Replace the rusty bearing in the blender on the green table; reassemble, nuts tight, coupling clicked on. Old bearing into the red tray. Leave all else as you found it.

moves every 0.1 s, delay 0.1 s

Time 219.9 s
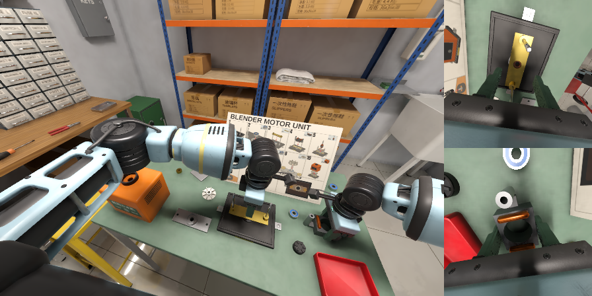C540 R589635302500600500531500595058e633551245 L526615311500600500469500405059e449551312 E512540

hold
hold
L500500501
hold
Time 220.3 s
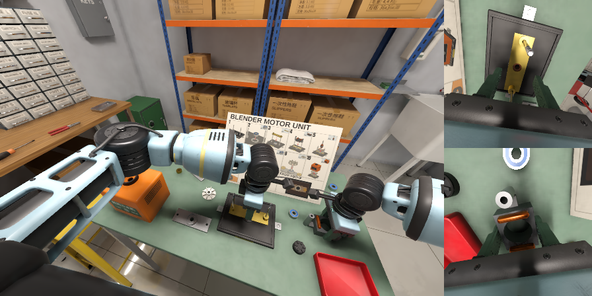C540 R589635303500600500531500595058e633551245 L526618311500600500469500405059e449553312 E512540

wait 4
L500500501
Le500496501
Re499499502
L500500500
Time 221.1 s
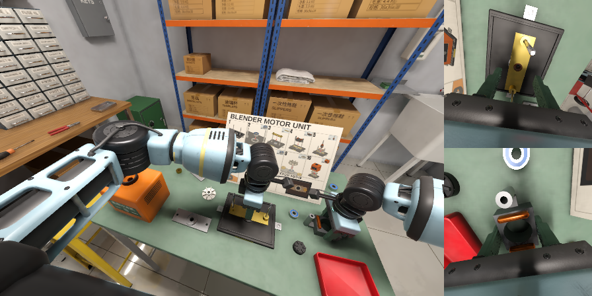C540 R589635302500600500531500595058e633551245 L526618311500600500469500405059e449551312 E512540

hold
R500506499500500500518 L500503500
R500505499 L500510500
R500503500 L501518500
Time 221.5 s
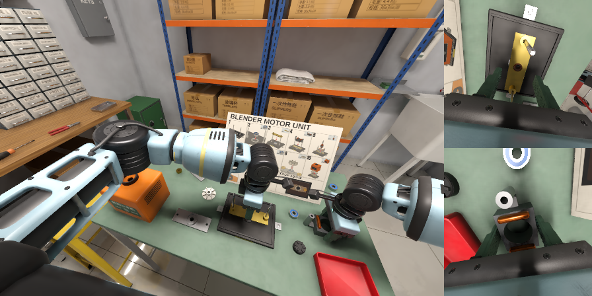C540 R589636302500600500531500595070e633551245 L526619311500600500469500405059e449551312 E512540

R500499500 L501520500
L500519500
L500514500
L500508500
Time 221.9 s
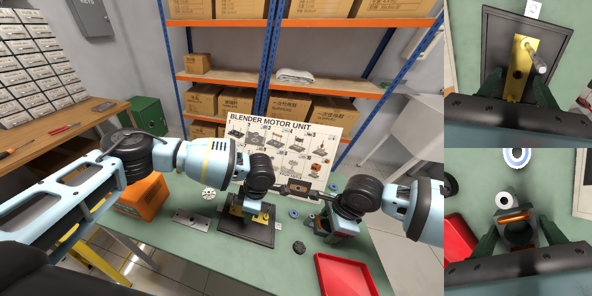C540 R589636302500600500531500595076e632551245 L526627311500600500469500405059e450556312 E512540

L500504500
R500500500
hold
L500500500500500500460
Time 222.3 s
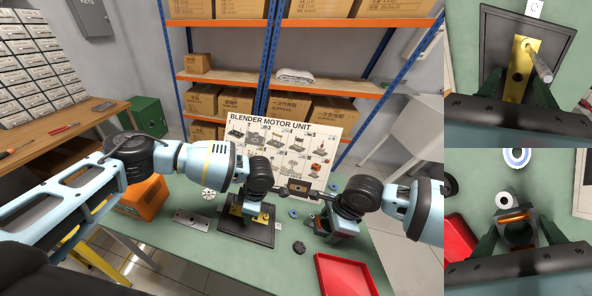C540 R589636302500600500531500595076e632551245 L526629311501600500469500405059e450558311 E512540

L500500500500500500460
L500500500500500500460
L500500500500500500460
hold
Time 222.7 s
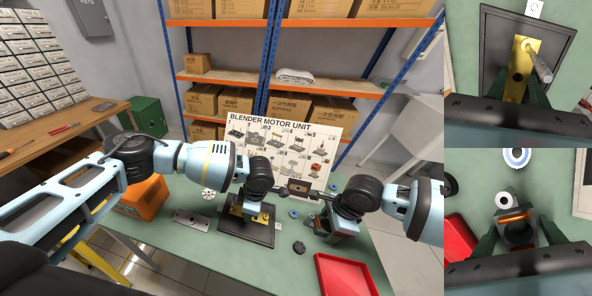C540 R589636302500600500531500595076e632551245 L526629311501600500469500405040e450558311 E512540

hold
R500489500 L500489500
R500476500 L500477500
R500464500 L500468500
R498459499499500500497 L500467500e498480502
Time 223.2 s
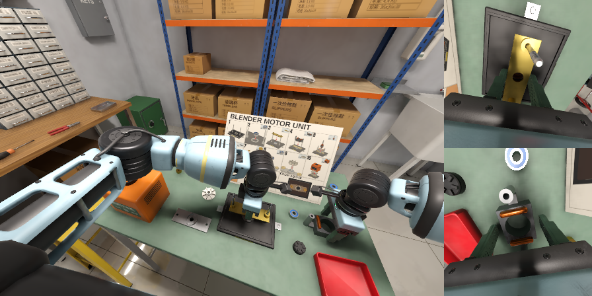C540 R589629302500600500531500595076e633549244 L526622311501600500469500405040e449555312 E512540

R492459501 L500466500e498479501
R482463503500500500495 L500466500e498481501
R470469505500500500500 L500466500e499482500
R462475506499500500495 L499467500e498483500
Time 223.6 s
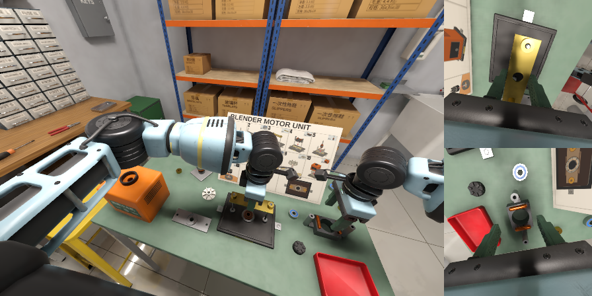C540 R584612303500600500531500595068e633542244 L526608311500600500469500405040e448547312 E512540

R456476508 L494466502e493481500
R455482507499500500496 L484473504
R453483508e475488529 L469479508
R452486507500500500495e471490530 L456489511
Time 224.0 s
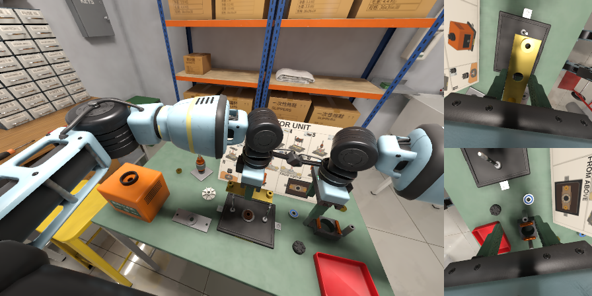C540 R564603307500600500531501595059e625538256 L521595313501600500469500405040e444540313 E512540

R451487508e467491530 L449497513
R452490509500500500496e466493528 L449501514
R452494508e463495527 L449505513499500500500
R453497508500500500496e463496524 L449506513
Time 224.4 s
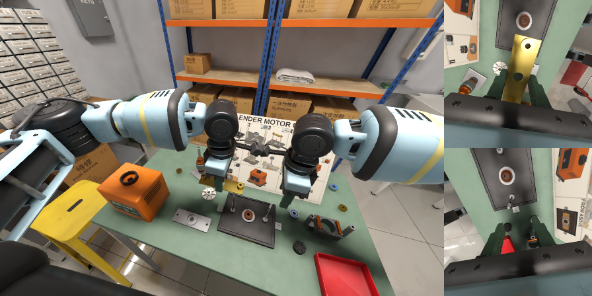C540 R543597310500600499531501595050e611533269 L499594319501600500469500405040e424539312 E512540

R456504507 L451507513
R463514506 L455509512
R479525504 L465508509
R493533501 L476504506
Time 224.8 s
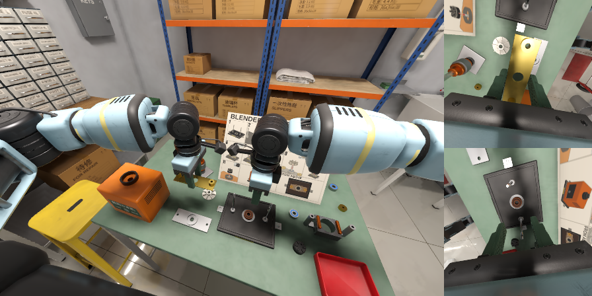C540 R525603313500600499531501595046e594536280 L477598325501600500469500405040e402542305 E512540

R500538500 L489502502
R501538500e498518502
R500531500e497514502 L500500500
R500522500e499511501
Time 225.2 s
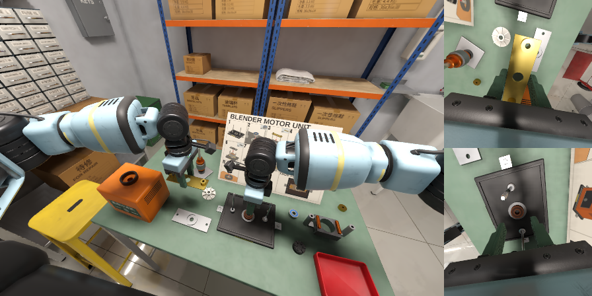C540 R524617313500600499531501595046e592543281 L474598326500600500469500405040e399543304 E512540

R500512500 Le500497500
hold
hold
hold
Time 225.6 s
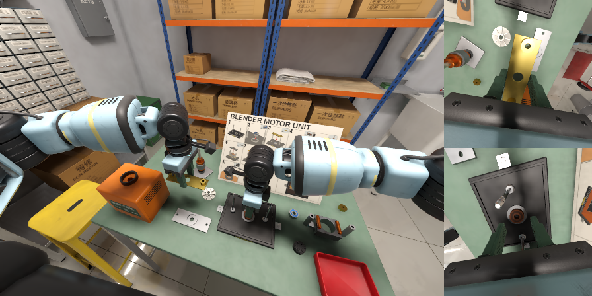C540 R524621313500600499531501595046e592545281 L474598325500600500469500405040e399542304 E512540

R500509499
R500518498501501500500
R500520498
R499518499
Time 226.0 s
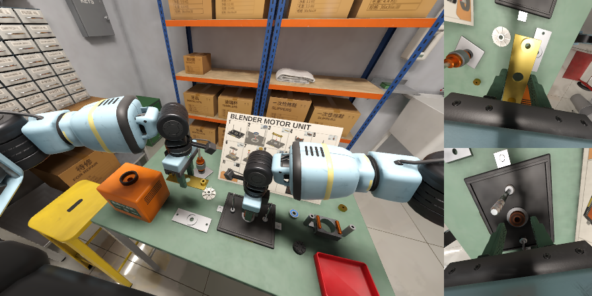C540 R524626313500600500532500595046e592548281 L474598325500600500469500405040e399542304 E512540

R500513500
R500508499
R500503500
L500499500
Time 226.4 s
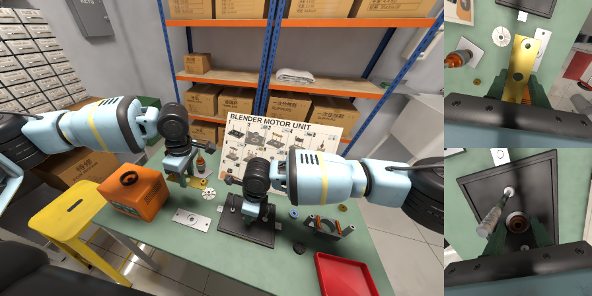C540 R524631312500600500532500595046e591551281 L474598325500600500469500405040e399542304 E512540

hold
R500500500500500500460
R500500500500500500460
R500501500500500500462
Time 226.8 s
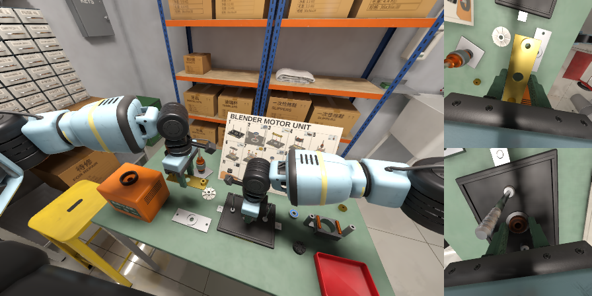C540 R524631312500600500532500595031e591551281 L474598325500600500469500405040e399542304 E512540

hold
hold
hold
R500490500
R500479500
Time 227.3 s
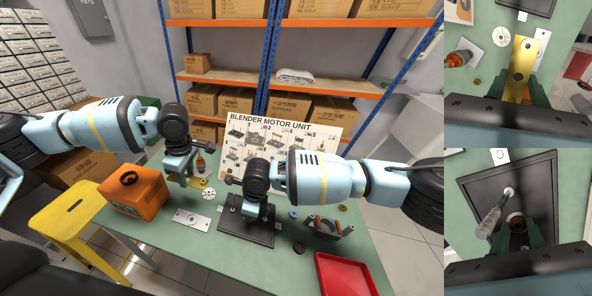C540 R524631312500600500532500595031e591551281 L474598325500600500469500405040e399542304 E512540

R500471500e504481499
R500469499e503479499
R500467499e504481498
R500468499e503483498
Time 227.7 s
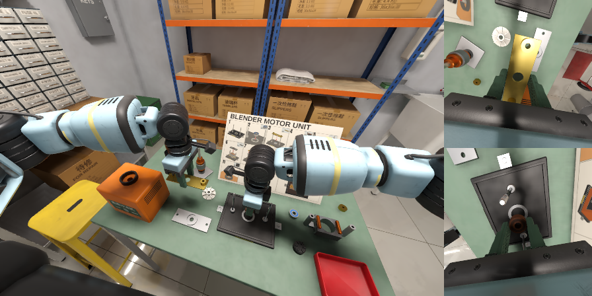C540 R524618312500600501532500595031e592544281 L474598325500600500469500405040e399542304 E512540

R500468500e501481498
R500468500
R501468499
R503469497
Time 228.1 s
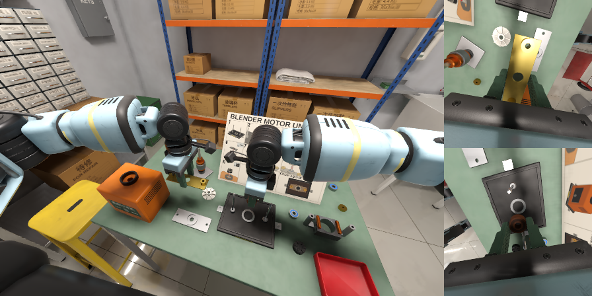C540 R524604312500600500532500595031e593537280 L474598326500600500469500405040e399542304 E512540

R513475489
R524483481
R534495475
R538504471e539501475
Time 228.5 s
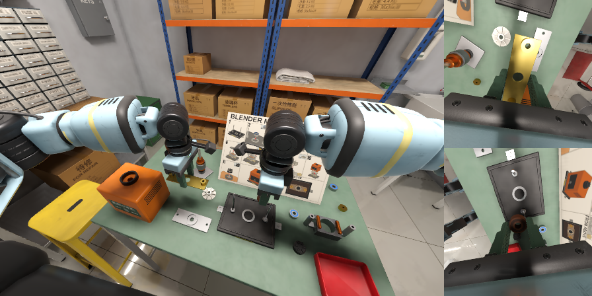C540 R532595307500600501532499595031e600531276 L474598326501600500469500405040e399542304 E512540

R539512469e539503472
R538515470e538507470
R538518470e536510468
R538519471e533510466
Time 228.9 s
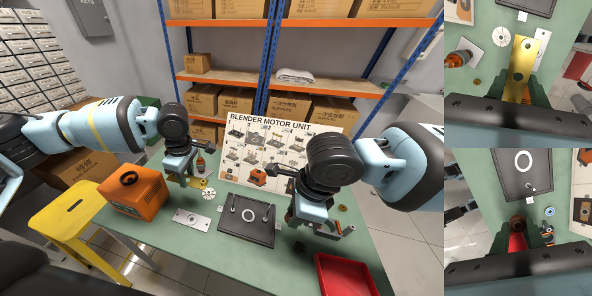C540 R549600293500600501532499595031e617533263 L474598325501600500469500405040e399542304 E512540

R537519472e532512463
R537521471e530514460
R536522471e527514458
R535522472500500501500e524513454
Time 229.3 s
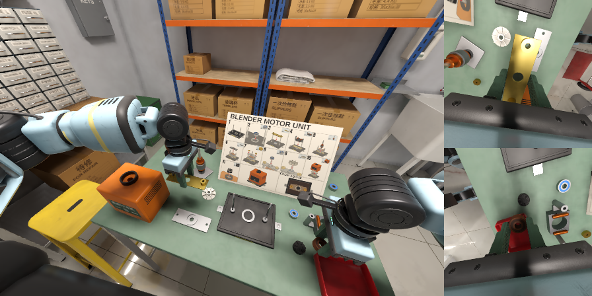C540 R565609280500600501532499595031e631539247 L474598326501600500469500405040e399542304 E512540

R534522474
R531520476
R524516481
R516510488
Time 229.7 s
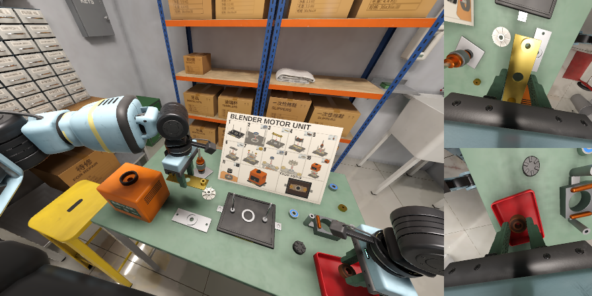C540 R580618269499600501532500595031e640544227 L474598326501600500469500405040e399542304 E512540

R508506494
R503502498
hold
hold
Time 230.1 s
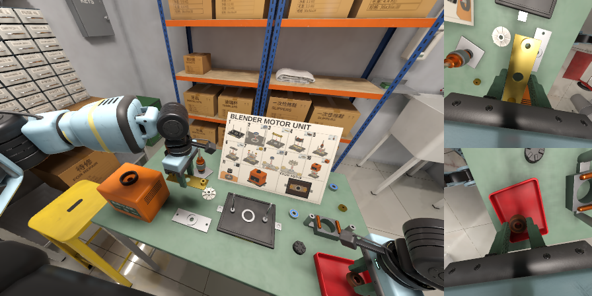C540 R583620267499600501532500595031e642546220 L474598325500600500469500405040e399542304 E512540

R501508503
R502516505499500499500
R502520503
R501520502
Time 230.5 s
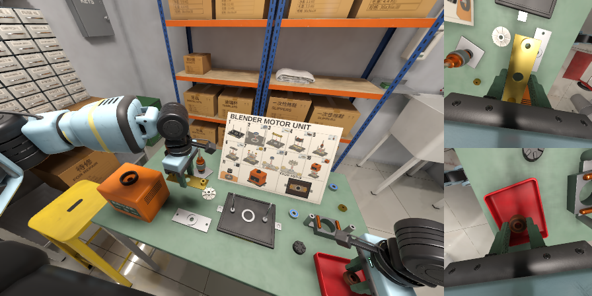C540 R584625268500600500531500595031e642547222 L474598325500600500469500405040e399542304 E512540

R501517500
R500513500
R500509500
R500506500
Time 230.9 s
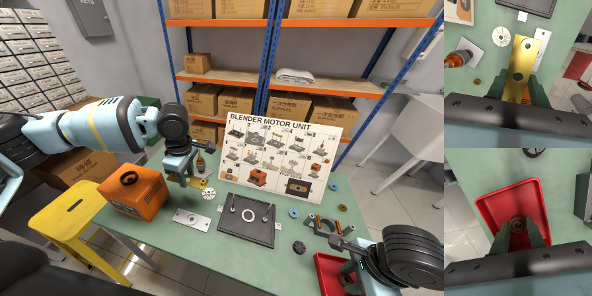C540 R584632268500600500532500595031e641550224 L474598325500600500469500405040e399542304 E512540

R500504500
R500504500e499499503
Re500498502
hold
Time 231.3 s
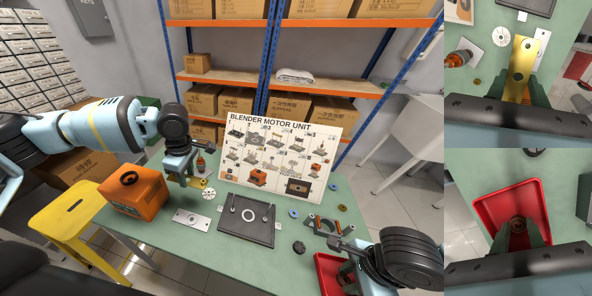C540 R584633268500600500532500595031e641550225 L474598326501600500469500405040e399542304 E512540

hold
hold
R500502500500500500515
R500498500
R500487500
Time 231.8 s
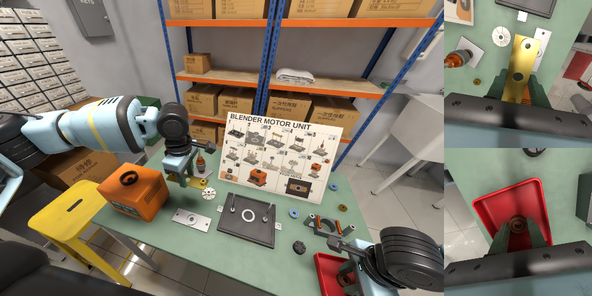C540 R584633268500600500532500595041e641550225 L474598325500600500469500405040e399542304 E512540

R501477501
R504470507
R508467516
R512469527
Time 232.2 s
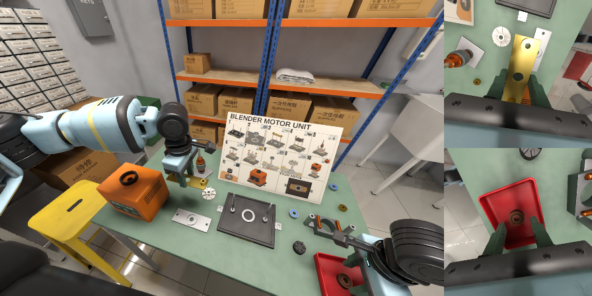C540 R585624270500600500532500595046e642547222 L474598325500600500469500405040e399542304 E512540

R516471535e497485511
R518474539500499500500
R519476541
R519478542
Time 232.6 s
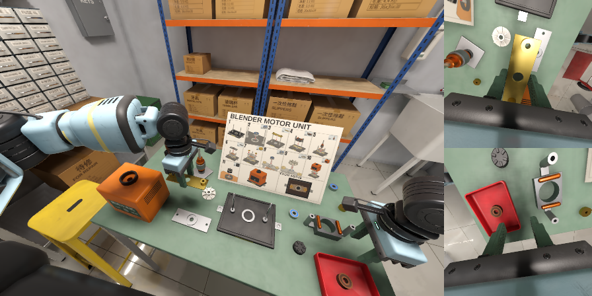C540 R591611284500600500531500595046e640541226 L474598325500600500469500405040e399542304 E512540

R520479543
R521481543e490489523
R521484543
R521485545
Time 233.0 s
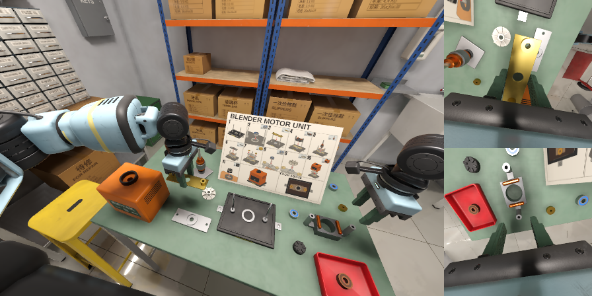C540 R601602305500600500531500595046e636537238 L474598326500600500469500405040e399542304 E512540

R520487544
R521488545
R521492545e479498532
R522497545501500500500e475498535
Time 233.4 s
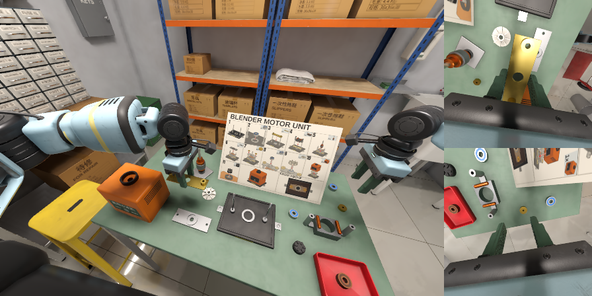C540 R609597322500600499531501595046e630536248 L474599326500600500469500405040e399542304 E512540

R521503543
R516515534
R511529523
R506541513
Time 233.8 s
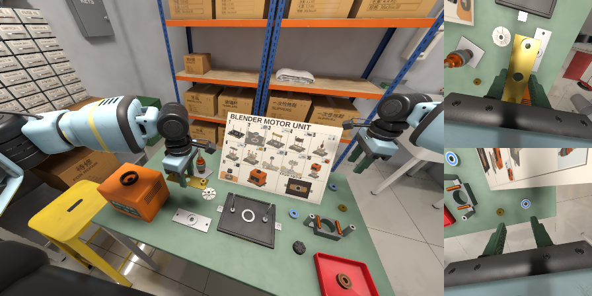C540 R618598339499600499531501595046e619538263 L474598326500600500469500405040e399542304 E512540

R503548504
R501550500
R501546500e494521505
R500537500
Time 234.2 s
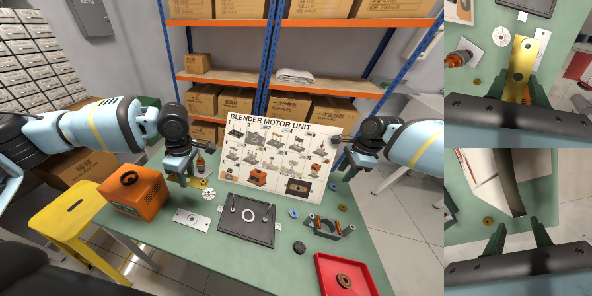C540 R619620343500600499531501595046e614551268 L474598326500600500469500405040e399542304 E512540

R500525500
R500513500
R500505500
hold
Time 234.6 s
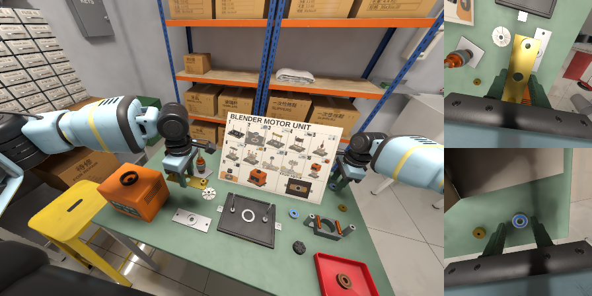C540 R620630343500600499531501595046e612555268 L474598326500600500469500405040e399542304 E512540

hold
R502506501
R504512502501500500500
R503513501
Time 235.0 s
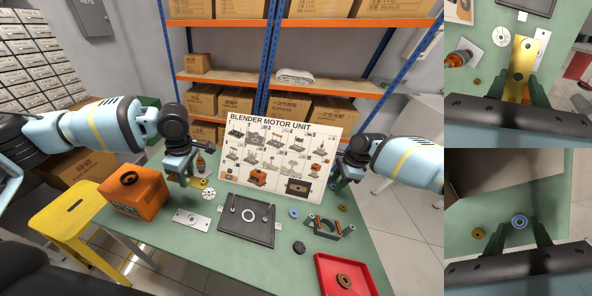C540 R620631343500600500531500595046e612555269 L474598326500600500469500405040e399542304 E512540

R501509500
hold
R500501500
R500500500500500500460
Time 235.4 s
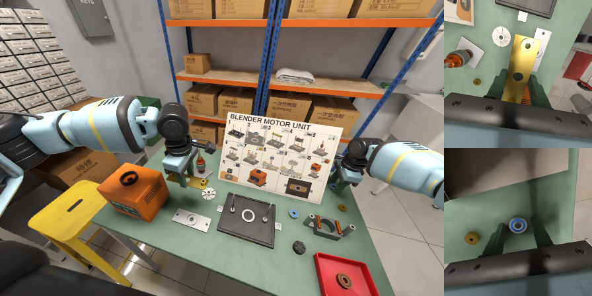C540 R621635343500600500531500595046e611558269 L474598326500600500469500405040e399542304 E512540

R500501500500500500460
R500500500500500500460
R500500500
hold
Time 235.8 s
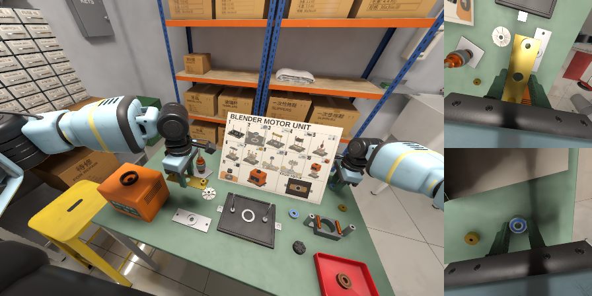C540 R621635343500600500531500595030e611558269 L474598326500600500469500405040e399542304 E512540

hold
R500489500
R500475500
R500462499
R500454498e510473495
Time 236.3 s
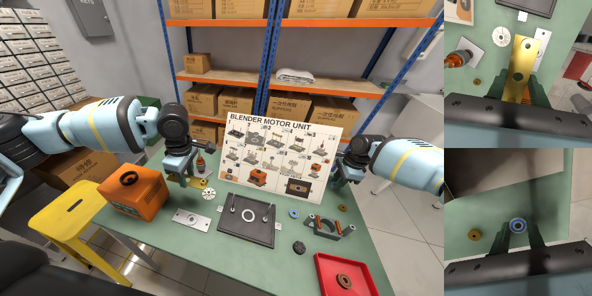C540 R621630343500600501531499595030e612555268 L474598325500600500469500405040e399542304 E512540

R500449499e507471497
R499448500e504473497
R498449499
R495450497
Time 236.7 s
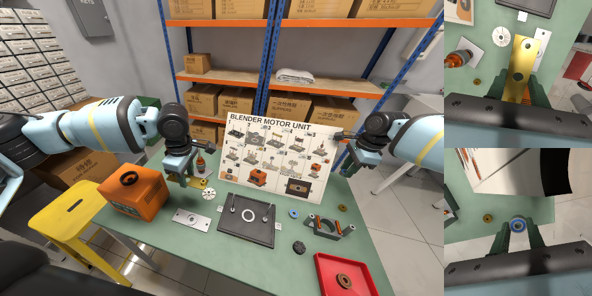C540 R620608343500600501531499595030e616543266 L474598325500600500469500405040e399542304 E512540

R486452495
R476458492
R466466488e504480493
R459474486499500500500e502480493
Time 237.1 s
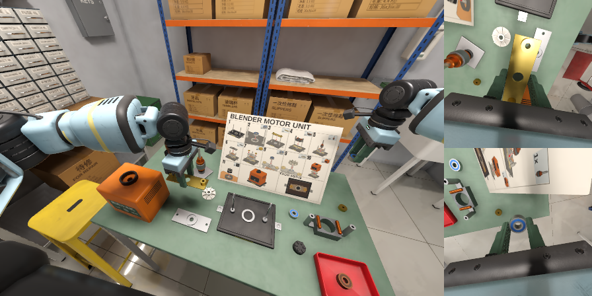C540 R613586340500600501531499595030e618531262 L474598325500600500469500405040e399542304 E512540

R455483485
R453490484
R451495483
R451497484
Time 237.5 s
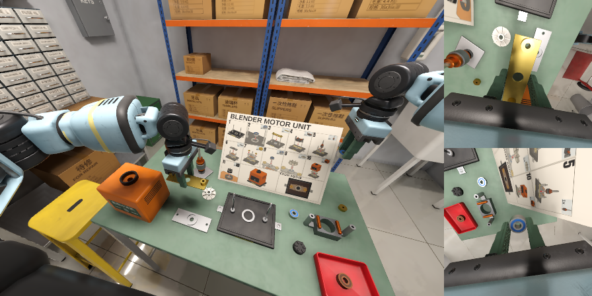C540 R595579335501600501531499595030e618527261 L474598325500600500469500405040e399542304 E512540

R451501484e492495506
R450505484e490495508
R451507484e487496511
R452509484e486498512
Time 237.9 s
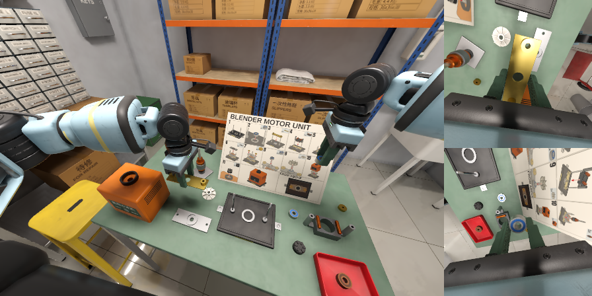C540 R574579328500600501531499595030e616526263 L474598326500600500469500405040e399542304 E512540

R453510484499500500500e484499513
R453513484e482501515
R453515485e480502516
R453516486e478504516
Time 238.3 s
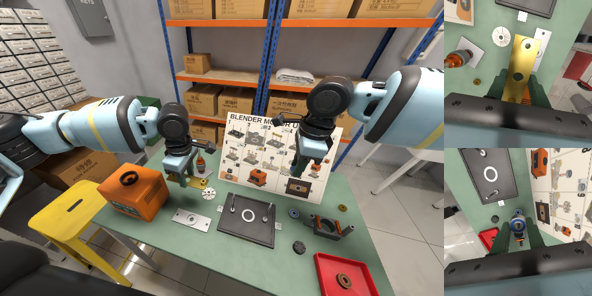C540 R552584321501600500531500595030e609525269 L474598326500600500469500405040e399542304 E512540

R456520485e477505516
R458522486e476505515
R464526488
R471530491
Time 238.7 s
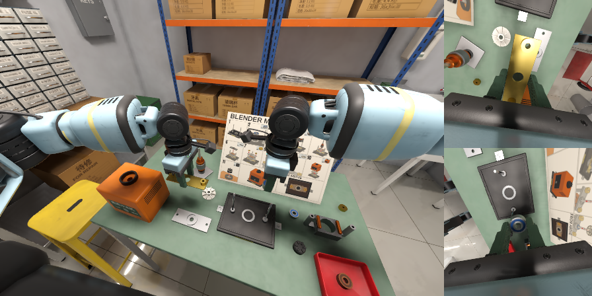C540 R532592315500600500531500595030e598527276 L474598325500600500469500405040e399542304 E512540

R484535495
R495538499
R501540500
R501539500e496519504
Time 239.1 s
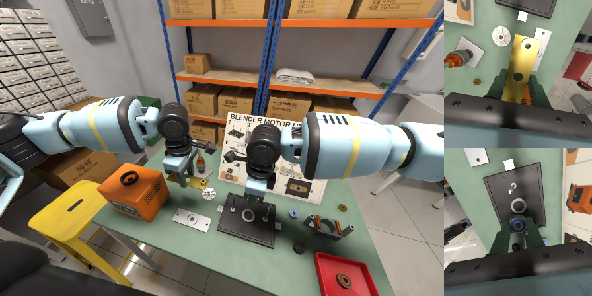C540 R524608312500600500531500595030e593535280 L474598326500600500469500405040e399542304 E512540

R500532500e496514503
R500523500
R500512500
hold
